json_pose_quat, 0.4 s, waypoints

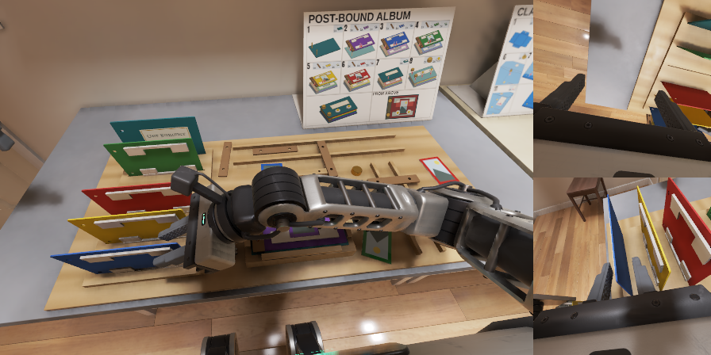R 269 132 113, 1 84 -55, 100 -1 0, 32. L 434 435 215, 0 0 -100, -1 -100 0, 110. Base. Head -7 52. Camera 115 -9 464, 61 -8 -79, -12 -99 0
{"right": {"position": [0.269, 0.132, 0.113], "rotation": [0.334, -0.626, -0.619, -0.337], "gripper": 0.032}, "left": {"position": [0.434, 0.435, 0.215], "rotation": [0.001, 1.000, -0.007, -0.002], "gripper": 0.110}, "base": [0.000, 0.000, 0.000], "head": [-0.123, 0.905]}

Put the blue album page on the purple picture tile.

{"right": {"position": [0.268, 0.131, 0.113], "rotation": [0.334, -0.625, -0.620, -0.337], "gripper": 0.000}, "left": {"rotation": [0.008, 1.000, -0.007, 0.002]}}
